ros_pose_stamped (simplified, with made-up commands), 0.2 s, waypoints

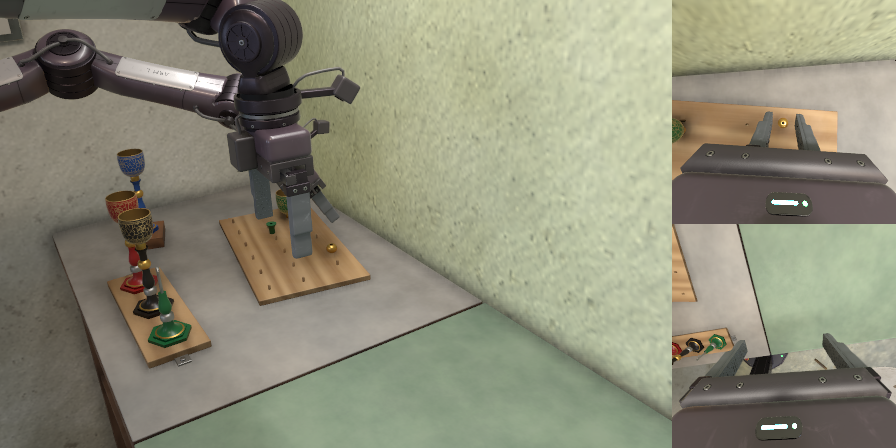R 527 -264 1111, 0 0 -100, 0 -100 0, 110. L 765 150 919, 51 -5 -86, -11 -99 0, 32. Base. Camera 320 -886 1406, 37 83 -42, 90 -43 -6
right_pose: {position: {x: 0.5273, y: -0.2640, z: 1.1108}, orientation: {x: 1.000, y: 0.000, z: -0.001, w: 0.000}}
right_gripper: {position: 0.1100}
left_pose: {position: {x: 0.7646, y: 0.1498, z: 0.9193}, orientation: {x: 0.963, y: -0.051, z: 0.264, w: 0.014}}
left_gripper: {position: 0.0318}
base: {forward: 0.0000, left: 0.0000, turn_left: 0.000}

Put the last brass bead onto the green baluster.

right_pose: {position: {x: 0.5265, y: -0.2636, z: 1.1113}, orientation: {x: 1.000, y: 0.000, z: -0.001, w: 0.000}}
left_pose: {position: {x: 0.7664, y: 0.1490, z: 0.9013}, orientation: {x: 0.963, y: -0.050, z: 0.266, w: 0.013}}
base: {forward: 0.0001, left: -0.0002, turn_left: 0.000}
